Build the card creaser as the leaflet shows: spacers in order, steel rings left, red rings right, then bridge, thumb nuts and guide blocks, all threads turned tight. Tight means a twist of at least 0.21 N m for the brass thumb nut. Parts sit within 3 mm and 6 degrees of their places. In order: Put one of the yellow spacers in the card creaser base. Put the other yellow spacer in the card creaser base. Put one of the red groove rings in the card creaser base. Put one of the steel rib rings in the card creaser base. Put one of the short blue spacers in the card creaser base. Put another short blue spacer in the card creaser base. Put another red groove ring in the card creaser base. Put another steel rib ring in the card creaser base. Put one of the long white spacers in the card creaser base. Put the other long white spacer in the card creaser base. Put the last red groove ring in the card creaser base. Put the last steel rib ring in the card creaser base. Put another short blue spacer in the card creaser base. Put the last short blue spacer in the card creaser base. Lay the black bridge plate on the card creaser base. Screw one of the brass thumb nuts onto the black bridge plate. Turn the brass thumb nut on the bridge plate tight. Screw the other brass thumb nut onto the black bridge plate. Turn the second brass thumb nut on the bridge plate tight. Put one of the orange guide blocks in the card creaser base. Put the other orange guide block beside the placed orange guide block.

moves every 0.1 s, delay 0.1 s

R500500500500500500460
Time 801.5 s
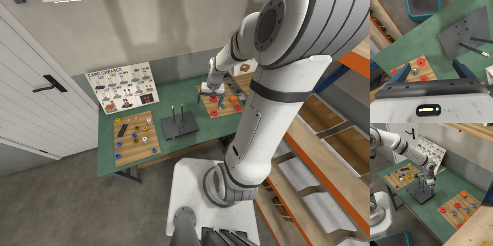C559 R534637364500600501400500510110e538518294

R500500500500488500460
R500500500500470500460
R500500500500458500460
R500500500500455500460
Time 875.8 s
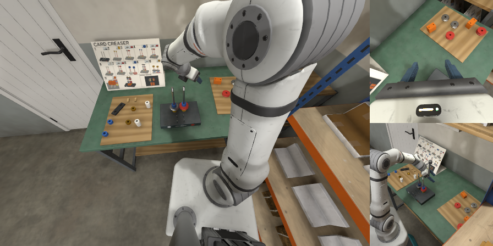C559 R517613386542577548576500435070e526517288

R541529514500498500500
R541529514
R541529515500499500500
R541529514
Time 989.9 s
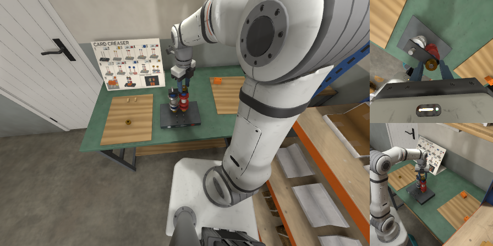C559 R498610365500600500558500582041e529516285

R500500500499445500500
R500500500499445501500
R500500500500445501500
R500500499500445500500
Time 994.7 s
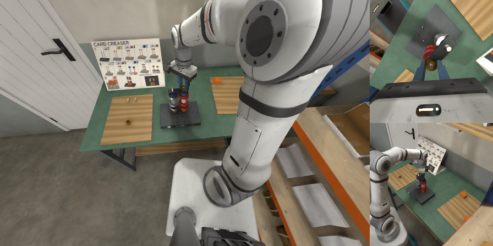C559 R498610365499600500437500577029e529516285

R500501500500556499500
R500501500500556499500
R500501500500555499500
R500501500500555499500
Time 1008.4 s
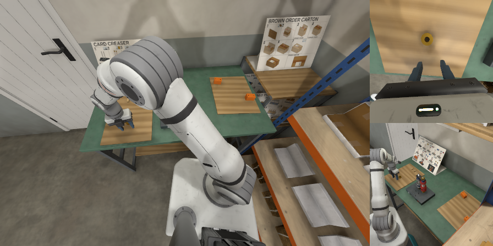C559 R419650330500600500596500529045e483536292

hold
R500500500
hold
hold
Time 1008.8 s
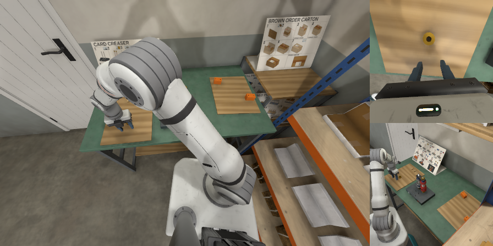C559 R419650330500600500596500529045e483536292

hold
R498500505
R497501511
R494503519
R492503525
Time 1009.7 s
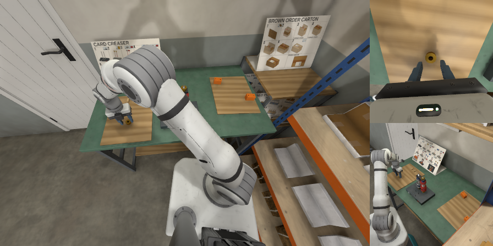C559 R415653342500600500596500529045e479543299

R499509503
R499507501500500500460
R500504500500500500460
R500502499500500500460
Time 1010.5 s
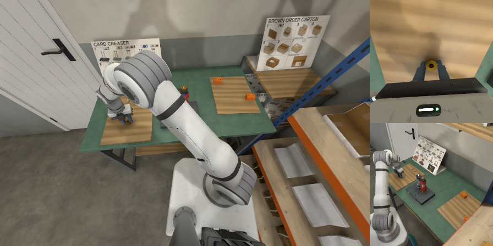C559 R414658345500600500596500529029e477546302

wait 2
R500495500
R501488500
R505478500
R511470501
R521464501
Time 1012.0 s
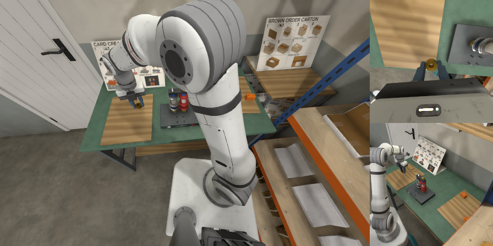C559 R443619346500600500596500529029e506523289

R541465502
R542467502
R542470503
R541477503
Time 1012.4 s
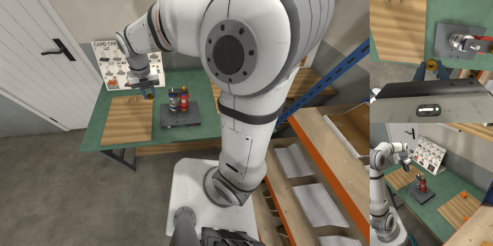C559 R464603347500600500596500529029e523515279

R540485503
R536493503
R531499502
R525503502
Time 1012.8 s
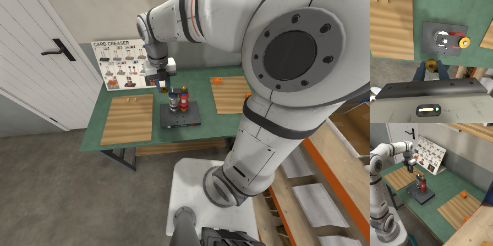C559 R478597348500600500596500529029e529514275

R519504501
R512504501
R507502501
R503501500
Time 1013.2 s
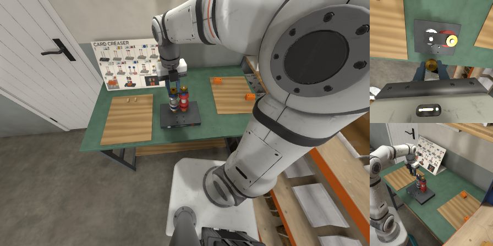C559 R487599349500600500596500529029e532513273

hold
hold
hold
R499500504
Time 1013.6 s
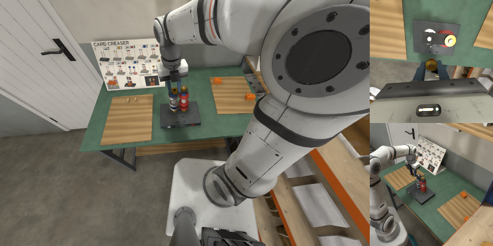C559 R488599349500600500596500529029e532513272

R497501510
R494502518
R492503524
R492505526
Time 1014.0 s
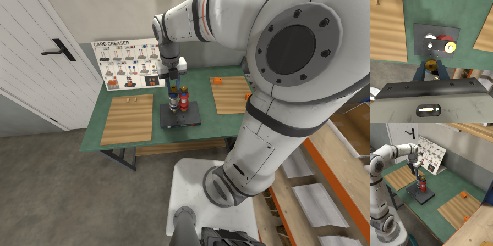C559 R486600356500600500596500529029e528514279

R493506524
R496507515
R498508507
R499508502
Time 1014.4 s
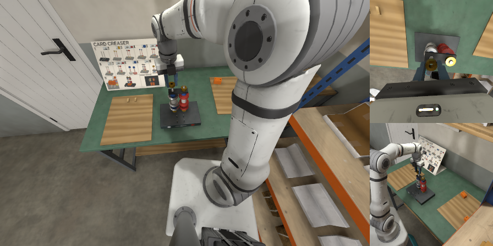C559 R484604363500600500596500529029e525516286

R500507500
R500505499
R500504499
hold
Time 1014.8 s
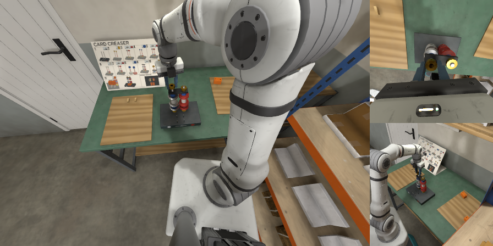C559 R483606363500600500596500529029e525517286

hold
hold
R500502500
R500504500
R500505500
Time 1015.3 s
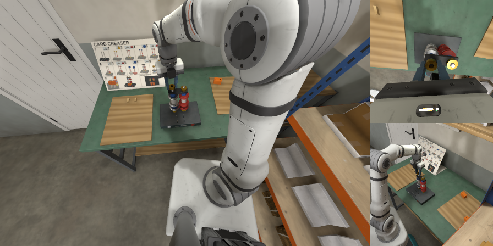C559 R483607363500600500596500529029e525517287

R500504500500503500500
R500503500500523500500
R500501500500544500500
R500501500500553500500
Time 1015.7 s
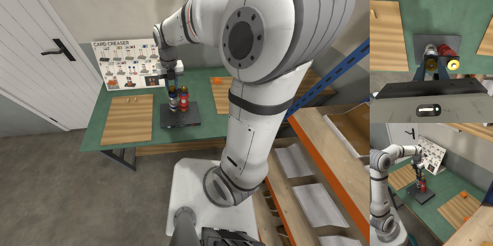C559 R483609363500600500600500505029e524517287

R500501500500555500500
R500501500500555500500
R500501500500555499500
R500501500500556499500
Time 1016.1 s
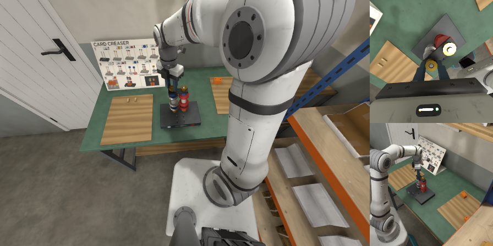C559 R483609363500600500578500438029e524517287

R500501500500556499500
R500501500500555499500
R500501500500555499500
R500501500500555499500
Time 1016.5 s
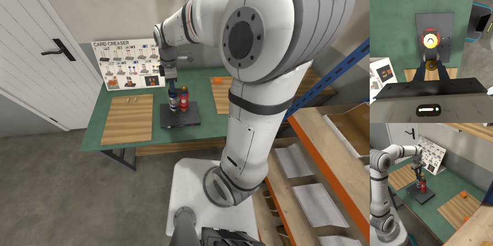C559 R483609363500600500506500400029e524517287

R500501500500555499500
R500501500500555500500
R500501499500555500500
R500500499500555499500
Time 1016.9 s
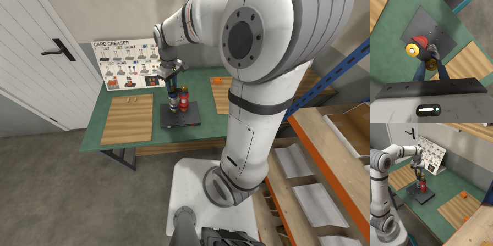C559 R483609363500600500423500436029e524517287

R500500499500555499500
R500500499500555499500
R500500499500555499500
R500500499500556499500
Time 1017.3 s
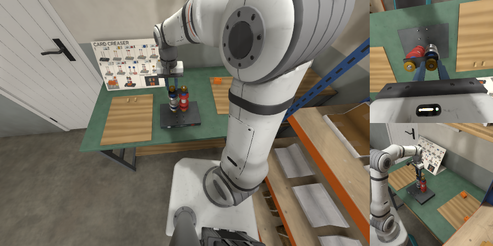C559 R483609363500600500401500514029e524517287

R500500499500556499500
R500500499500555499500
R500500499500555499500
R500500499500555499500
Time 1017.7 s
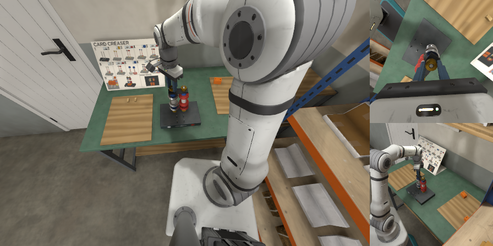C559 R484609363500600500444500583029e525517287

R499500499500555499500
R499500500500555499500
R499500500500555500500
R499500500500555500500
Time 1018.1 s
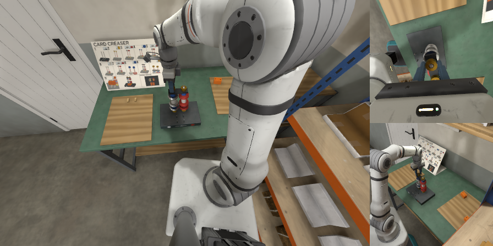C559 R484609363500600500514500599029e524517287

R499500500500552500500
R499500500500532500500
R500500500500511500500
hold
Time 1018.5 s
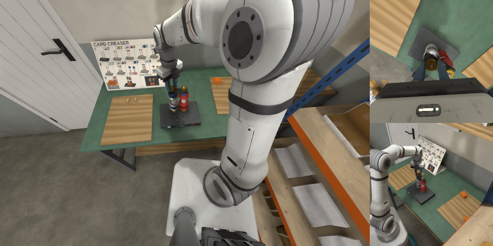C559 R484609363500600500573500568029e524517287

hold
R500500500500500500512
R500499500500496500500
R500499500500477500500
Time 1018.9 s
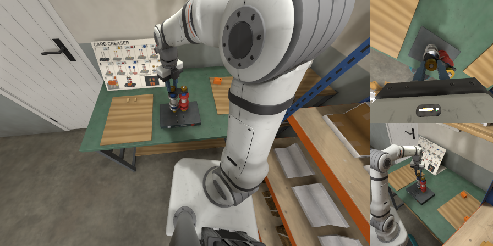C559 R484609363500600500574500567029e524517287

R500499500500456500500
R500500500500447500500
R500500500500445501500
R500500500500445501500
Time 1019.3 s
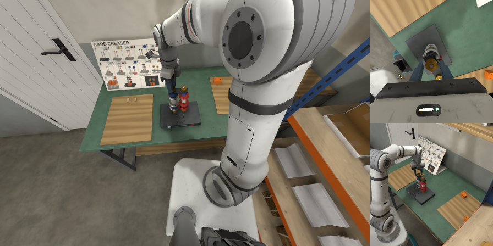C559 R484609363500600500508500600041e525517287

R500500500500445500500
R500500500499445500500
R500499500499445500500
R500499500500445500500
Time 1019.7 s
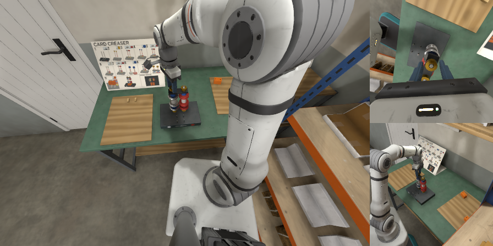C559 R484609363500600500432500573041e524517287

R500500499500445501500
R500500500500445501500
R500500500500445500500
R500500500500445500500
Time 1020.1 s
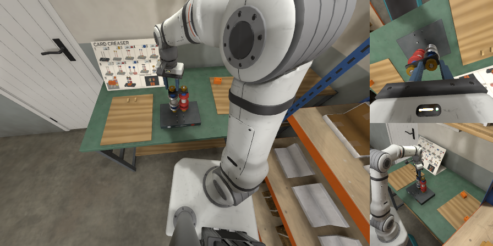C559 R484609363500600500400500509041e525517287

R500500500500445500500
R500500500500445500500
R500500500500445500500
R500500500499445500500
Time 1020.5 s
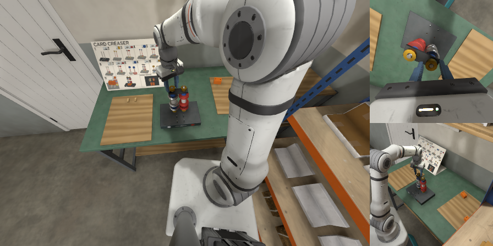C559 R483609363500600500434500425041e524517287

R500500500499445500500
R500500500500445500500
R500499499500444501500
R500499500500444501500
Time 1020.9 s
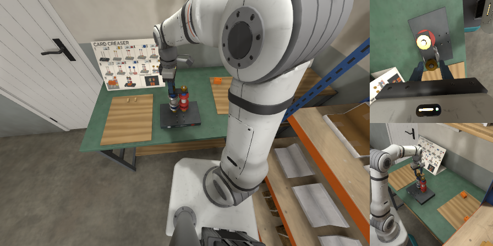C559 R484609363500600500501500400041e524517287

R500500500500445500500
R500500500500445500500
R500500500500445500500
R500500500500445501500
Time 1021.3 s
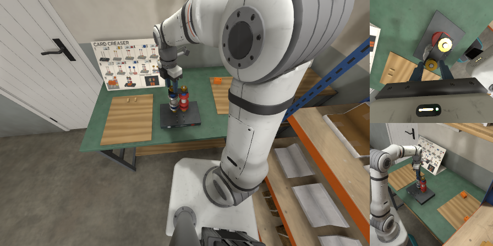C559 R484609363500600500582500442041e524517287

R500500500500445501500
R500499500500445500500
R500500500500449500460
R500501500500468500500
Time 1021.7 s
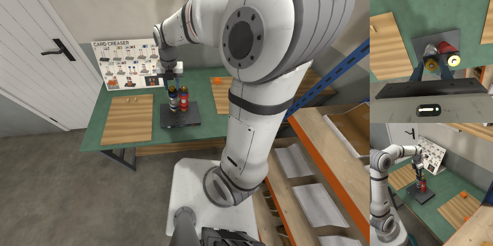C559 R483609363500600500598500519041e524517287

R500501500500493500500
R500500500500522500500
R500500500500544500500
R500500499500553500500
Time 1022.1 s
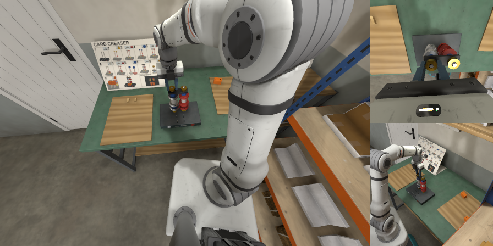C559 R484609363500600500600500495029e524517287

R500500500500555500500
R500500500500556500500
R500500500500555499500
R500500500500555499500
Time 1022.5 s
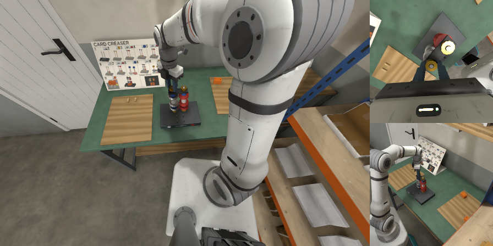C559 R484609363500600500564500423029e524517287

R500500500500555499500
R500500500500555499500
R500500500500555499500
R500500500500555499500
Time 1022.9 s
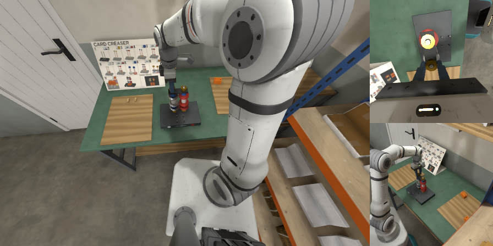C559 R484609363500600500496500400029e524517287

R500500500500555499500
R500500500500556500500
R500500500500556500500
R500500500500555499500
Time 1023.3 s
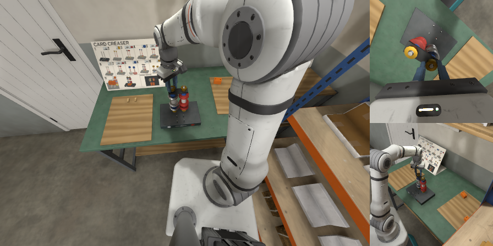C559 R484609363500600500423500436029e524517287

R500500500500555499500
R500500500500555499500
R500500500501555499500
R500500500501555499500
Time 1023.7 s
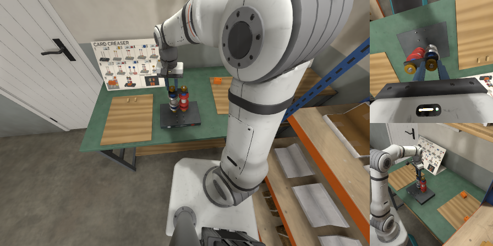C559 R483609363500600500403500524029e524517287

R500500500500555499500
R500500500500555499500
R500500500500555499500
R500500500500555499500
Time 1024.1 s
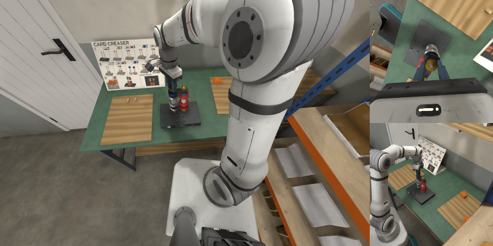C559 R483609363500600500444500583029e524517287

R500500500500555499500
R500500500500555499500
R500500500500556500500
R500500500500556500500
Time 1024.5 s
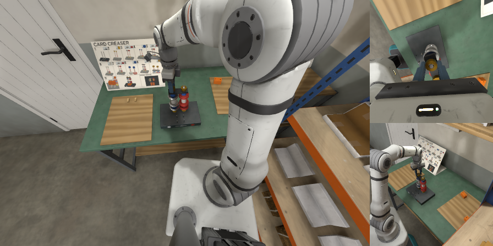C559 R483609363500600500534500594029e524517287

R500500500500551499500
R500500500500532500500
hold
hold
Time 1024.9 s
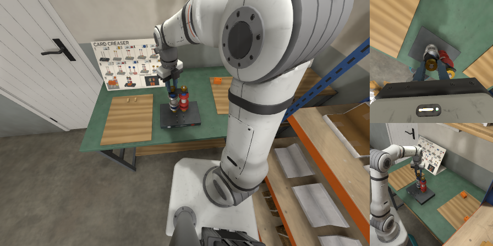C559 R484609363500600500574500567029e524517287

R500500500500500500500
hold
R500500500500500500512
hold
R500499500500496500500
R500499500500477500500
R500499499500456500500
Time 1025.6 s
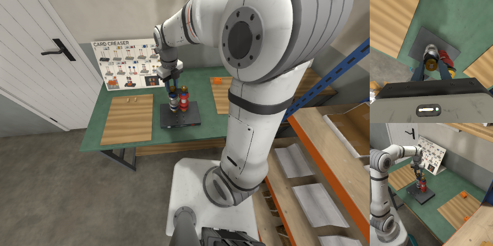C559 R484609363500600500570500572041e524517287

R500500499500447500500
R500500500500445500500
R500500500500445500500
R500500500499445501500
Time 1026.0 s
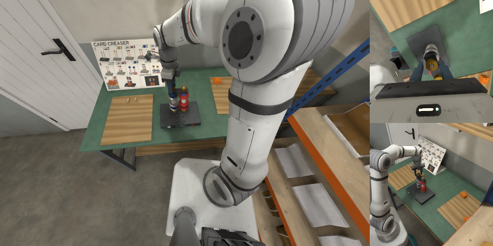C559 R484609363500600500508500600041e524517287

R500499500499445501500
R500499500500445500500
R500500500500445500500
R500500500500445500500
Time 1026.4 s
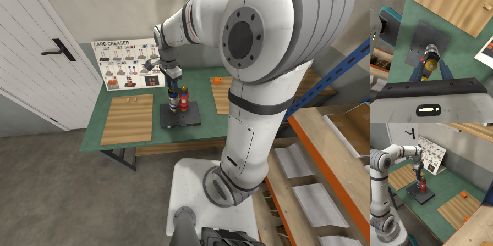C559 R483609363500600500432500573041e524517287

R500500500500445500500
R500500500499445500500
R500500500499445500500
R500500500500445501500
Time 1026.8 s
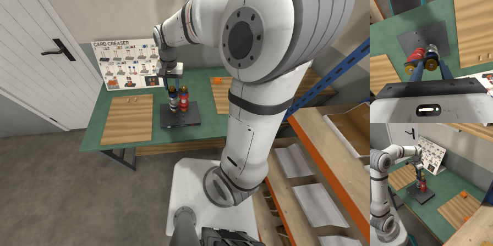C559 R483609363500600500401500488041e524517288

R500500500500445501500
R500499500500445500500
R500500500500445500500
R500500500500445500500
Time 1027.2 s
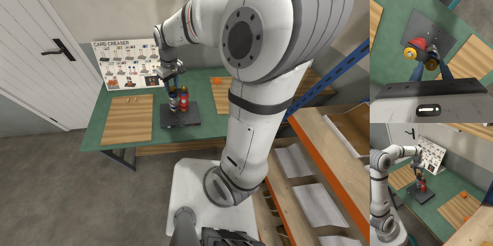C559 R483609363500600500442500418041e524517287

R500500500500445500500
R500500500500445500500
R500500500500445500500
R500499499499445500500
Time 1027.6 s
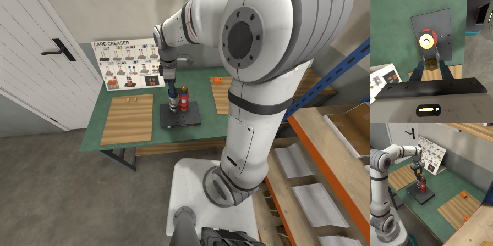C559 R483609363500600500511500401041e524517287

R500499500499445500500
R500500500500445501500
R500500500500445501500
R500500500500445501500
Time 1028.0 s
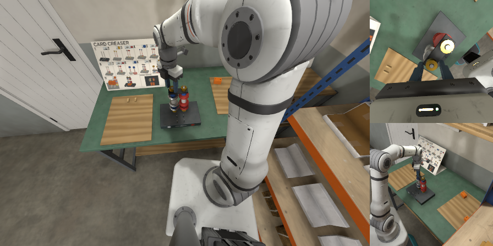C559 R483609363500600500581500442041e524517287

R500500500500444500500
R501500500500448500460
R500500500500468500500
R500501500500493500500
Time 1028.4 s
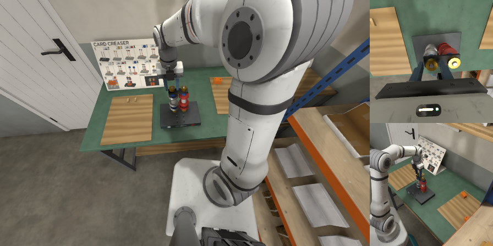C559 R484609363500600500598500520041e524517287

R500501500500522500500
R500500499500544500500
R500500500500554500500
R500500500500555500500
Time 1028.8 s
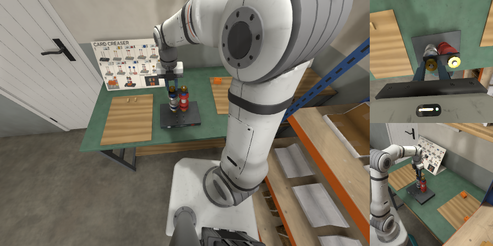C559 R484609363500600500599500485029e524517287

R500500500500555500500
R500500500500555499500
R500500500500555499500
R500500500500555499500
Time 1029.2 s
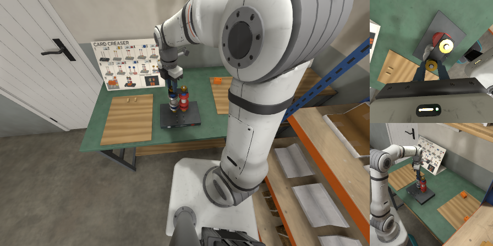C559 R484609363500600500555500417029e524517288

R500500500500555499500
R500500500500555499500
R500500500500556499500
R500500500500556499500
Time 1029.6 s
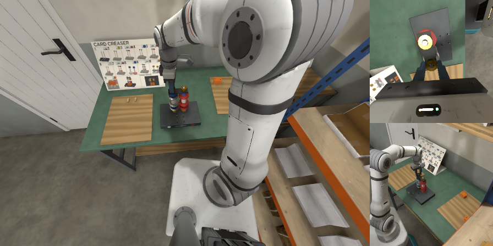C559 R484609363500600500475500403029e524517287

R500500500500555500500
R500500500500555500500
R500500500500555499500
R500500500500555499500
